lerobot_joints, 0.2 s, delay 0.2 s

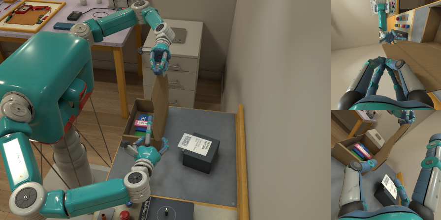R joints 57 64 -44 82 156 -68 5, 516 -205 984, -4 99 -16, 100 5 7, 55, tips 0 -34 123, 96 0 108, 0 35 123, -93 0 112. L joints 88 65 -66 106 -25 30 164, 474 38 1095, 8 -97 -21, -66 11 -74, 0, tips 0 5 124, 7 0 124, 0 -6 124, -6 0 123. Torso joints 331. Base. Camera 696 -844 1735, -15 72 -68, 98 21 0
{"right_j1.pos": 57.3, "right_j2.pos": 64.1, "right_j3.pos": -44.0, "right_j4.pos": 82.1, "right_j5.pos": 156.3, "right_j6.pos": -67.8, "right_j7.pos": 5.2, "right_grip.pos": 44, "right_thumb_x.pos": 0.0, "right_thumb_y.pos": -33.8, "right_thumb_z.pos": 123.2, "right_index_x.pos": 96.2, "right_index_y.pos": 0.0, "right_index_z.pos": 108.5, "right_middle_x.pos": 0.0, "right_middle_y.pos": 35.0, "right_middle_z.pos": 123.1, "right_ring_x.pos": -92.5, "right_ring_y.pos": 0.0, "right_ring_z.pos": 111.8, "left_j1.pos": 87.9, "left_j2.pos": 65.5, "left_j3.pos": -66.1, "left_j4.pos": 106.3, "left_j5.pos": -24.9, "left_j6.pos": 30.0, "left_j7.pos": 163.7, "left_grip.pos": 0, "left_thumb_x.pos": 0.0, "left_thumb_y.pos": 4.9, "left_thumb_z.pos": 123.6, "left_index_x.pos": 7.0, "left_index_y.pos": 0.0, "left_index_z.pos": 124.4, "left_middle_x.pos": 0.0, "left_middle_y.pos": -6.4, "left_middle_z.pos": 123.6, "left_ring_x.pos": -6.4, "left_ring_y.pos": 0.0, "left_ring_z.pos": 122.9, "t1.pos": 330.6, "forward.pos": 0.0, "left.pos": 0.0, "turn_left.pos": 0.0}

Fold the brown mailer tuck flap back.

{"right_j1.pos": 57.5, "right_j2.pos": 63.9, "right_j3.pos": -44.1, "right_j4.pos": 81.8, "right_j5.pos": 156.3, "right_j6.pos": -67.9, "right_j7.pos": 5.3, "right_grip.pos": 32, "right_thumb_x.pos": 0.0, "right_thumb_y.pos": -25.8, "right_thumb_z.pos": 123.2, "right_index_x.pos": 96.7, "right_index_y.pos": 0.0, "right_index_z.pos": 108.8, "right_middle_x.pos": 0.0, "right_middle_y.pos": 27.2, "right_middle_z.pos": 123.1, "right_ring_x.pos": -96.3, "right_ring_y.pos": 0.0, "right_ring_z.pos": 108.2, "left_j1.pos": 90.3, "left_j2.pos": 70.3, "left_j3.pos": -72.4, "left_j4.pos": 116.7, "left_j5.pos": -22.6, "left_j6.pos": 18.7, "left_j7.pos": 152.3, "left_grip.pos": 0, "left_thumb_x.pos": 0.0, "left_thumb_y.pos": -13.8, "left_thumb_z.pos": 110.8, "left_index_x.pos": -21.7, "left_index_y.pos": 0.0, "left_index_z.pos": 104.0, "left_middle_x.pos": 0.0, "left_middle_y.pos": 19.2, "left_middle_z.pos": 104.7, "left_ring_x.pos": 17.3, "left_ring_y.pos": 0.0, "left_ring_z.pos": 105.1, "t1.pos": 329.3, "forward.pos": 0.2, "left.pos": 0.0, "turn_left.pos": 0.0}
